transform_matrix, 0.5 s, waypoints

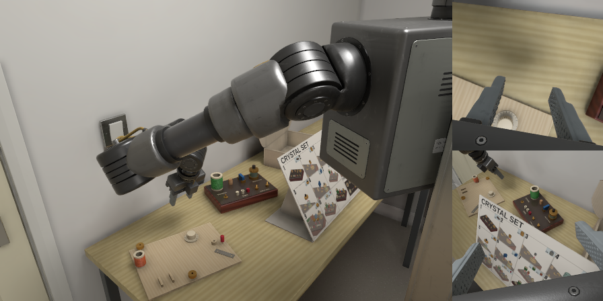R 494 -161 401, 25 80 -54, 97 -21 14, 110. L 512 426 119, 41 17 -90, 39 -92 1, 54. Base. Camera -420 532 709, 87 -25 -42, -29 -96 -3
right matrix: 0.002 0.969 0.248 0.494 0.557 -0.206 0.804 -0.161 0.830 0.137 -0.540 0.401; gripper: 0.110
left matrix: 0.826 0.389 0.408 0.512 0.351 -0.921 0.166 0.426 0.440 0.006 -0.898 0.119; gripper: 0.054
base: 0.000 0.000 0.000

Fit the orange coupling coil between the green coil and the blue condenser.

right matrix: 0.001 0.969 0.248 0.493 0.558 -0.207 0.804 -0.161 0.830 0.137 -0.541 0.401
left matrix: 0.674 0.661 0.329 0.372 0.597 -0.750 0.284 0.577 0.435 0.005 -0.901 0.073; gripper: 0.052
